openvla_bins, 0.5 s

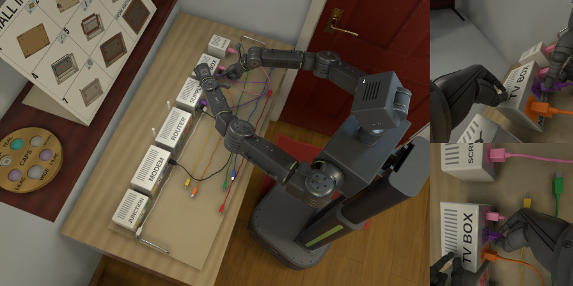R 31 -311 1622, -89 40 23, 22 -7 97, 2, tips 13 29 104, 13 49 105, 6 38 53, -9 36 47, -18 35 43. L -52 -315 1575, -16 -6 98, 25 96 10, 0, tips 13 -37 102, 13 -51 106, 5 -36 62, -8 -34 56, -18 -33 50. Base. Camera 1397, 3 -41 -91

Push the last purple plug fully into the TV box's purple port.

126 128 128 128 128 128 0 128 128 128 128 128 128 128 128 128 128 128 128 128 128 128 128 128 128 128 128 128 109 128 128 128 128 128 128 128 128 128 128 128 128 128 128 128 128 128 128
